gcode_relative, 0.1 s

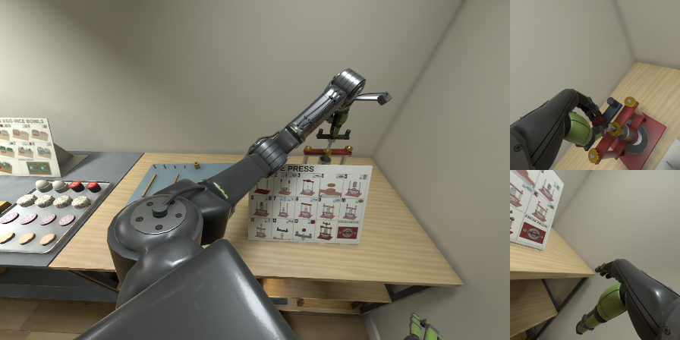R 367 -134 72, 58 0 -81, 81 -1 58, 96, tips 15 -12 123, 21 106 124, 4 106 125, -13 107 122, -28 104 102. L 680 331 307, 0 0 -100, -88 -47 -1, 15, tips 21 -32 124, 23 -62 125, 6 -61 125, -9 -40 60, -21 -40 54. Base. Head 51 43. Camera 75 67 646, 46 57 -68, 78 -63 0

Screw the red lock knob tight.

T2 G91 G1 X0.2 Y-0.5 Z0.8 A0.0 B-0.1 C-5.0 S0.3
T2 M100 (thumb) -2.9 -0.2 -0.4
T2 M100 (middle) 0.1 -1.0 0.5
T2 M100 (ring) 0.1 -0.9 -1.7
T2 M100 (little) -0.3 -0.9 -1.2
